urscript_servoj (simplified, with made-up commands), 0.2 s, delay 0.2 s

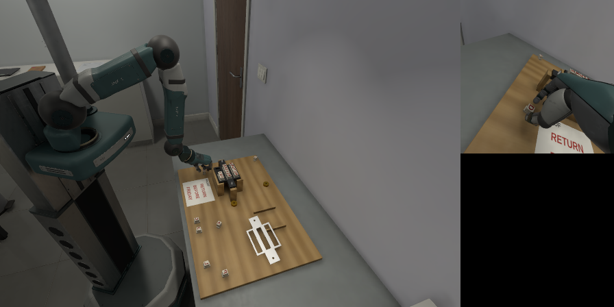R joints -40 62 128 -49 23, 368 294 47, -9 23 -97, 93 37 0, 14, tips 15 26 125, 16 67 126, 6 44 74. Torso joints 790. Base. Camera 667 -475 773, -17 77 -61, 98 22 1
servoj([-0.6975, 1.0805, 2.2285, -0.8589, 0.4043])
rq_move(218)
set_thumb([0.015, 0.026, 0.125])
set_index([0.016, 0.067, 0.126])
set_middle([0.006, 0.044, 0.074])
set_torso([0.790])
set_base([0.000, 0.000, 0.0000])

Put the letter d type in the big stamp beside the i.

servoj([-0.7040, 1.1017, 2.2092, -0.8609, 0.4101])
rq_move(247)
set_thumb([0.015, 0.034, 0.125])
set_index([0.016, 0.059, 0.126])
set_middle([0.006, 0.043, 0.074])
set_base([0.000, 0.000, 0.0004])
